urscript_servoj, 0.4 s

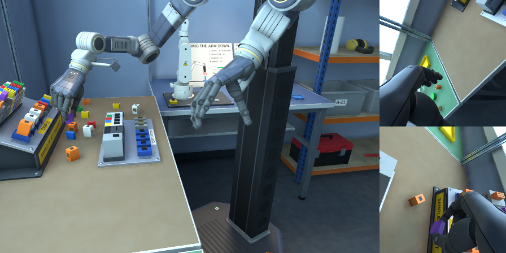R joints 45 44 -71 84 42 -59 -23, 575 -167 911, 17 -17 -97, 70 71 0, 9, tips 16 30 124, 15 64 125, 6 44 67, -10 40 59, -21 40 54. L joints -81 30 116 142 0 -93 -78, 341 279 1004, 15 36 -92, -92 38 0, 96, tips 15 12 123, 21 -106 124, 4 -106 125, -13 -107 122, -28 -104 102. Torso joints 659. Base. Camera 727 716 1244, -52 -75 -40, -83 56 3
servoj([0.7838, 0.7723, -1.2455, 1.4593, 0.7338, -1.0275, -0.4003]) # right
rq_move(231) # right
set_thumb([0.016, 0.030, 0.124]) # right
set_index([0.015, 0.064, 0.125]) # right
set_middle([0.006, 0.044, 0.067]) # right
set_ring([-0.010, 0.040, 0.059]) # right
set_little([-0.021, 0.040, 0.054]) # right
servoj([-1.4124, 0.5306, 2.0306, 2.4728, 0.0076, -1.6203, -1.3543]) # left
rq_move(0) # left
set_thumb([0.015, 0.012, 0.123]) # left
set_index([0.021, -0.106, 0.124]) # left
set_middle([0.004, -0.106, 0.125]) # left
set_ring([-0.013, -0.107, 0.122]) # left
set_little([-0.028, -0.104, 0.102]) # left
set_torso([0.659])
set_base([0.000, 0.000, 0.0000])

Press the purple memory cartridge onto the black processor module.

servoj([0.8368, 0.7569, -1.3192, 1.7086, 0.8030, -1.1603, -0.4483]) # right
rq_move(255) # right
set_thumb([0.019, 0.065, 0.108]) # right
set_index([0.021, 0.031, 0.110]) # right
set_middle([0.006, 0.044, 0.063]) # right
set_ring([-0.010, 0.041, 0.057]) # right
set_little([-0.021, 0.041, 0.052]) # right
servoj([-1.4100, 0.5286, 2.0267, 2.4732, 0.0072, -1.6228, -1.3522]) # left
set_base([0.000, 0.000, 0.0002])
